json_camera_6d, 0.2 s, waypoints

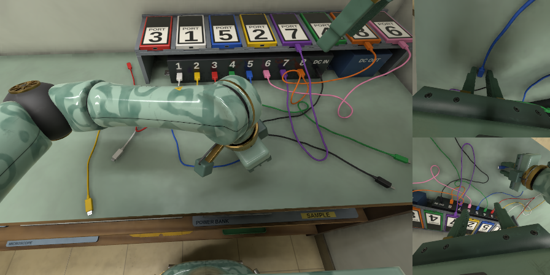R 194 -150 274, -16 34 93, -80 51 -32, 55. L 101 35 437, 36 34 87, -44 -76 48, 21. Base. Head -3 57. Camera 1222, 0 -54 -84
{"right": {"position": [0.194, -0.150, 0.274], "rotation": [0.582, 0.791, -0.190, -0.797, 0.509, -0.325], "gripper": 0.055}, "left": {"position": [0.101, 0.035, 0.437], "rotation": [-0.823, 0.556, 0.119, -0.443, -0.757, 0.480], "gripper": 0.021}, "base": [0.000, 0.000, 0.000], "head": [-0.049, 0.999]}

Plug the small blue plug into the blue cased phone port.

{"right": {"position": [0.195, -0.150, 0.276], "rotation": [0.582, 0.791, -0.190, -0.797, 0.508, -0.326], "gripper": 0.055}, "left": {"position": [0.102, 0.037, 0.442], "rotation": [-0.823, 0.556, 0.116, -0.444, -0.757, 0.480], "gripper": 0.000}, "base": [0.000, 0.000, -0.001], "head": [-0.048, 0.998]}
